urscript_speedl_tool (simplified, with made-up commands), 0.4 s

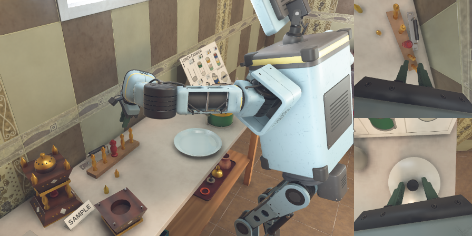R 432 817 1703, -32 94 13, 37 0 93, 46. L -223 665 1056, -33 93 14, -40 -27 87, 24. Base. Camera 846, 0 52 85, 100 0 0

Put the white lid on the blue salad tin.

right: speedl(in_tool([0.001, 0.000, -0.002, 0.00, 0.00, 0.00]), a=5)
right: rq_move(205)
left: speedl(in_tool([0.000, 0.000, 0.000, 0.00, 0.00, 0.00]), a=5)
left: rq_move(199)
set_base([0.000, 0.000, 0.000])
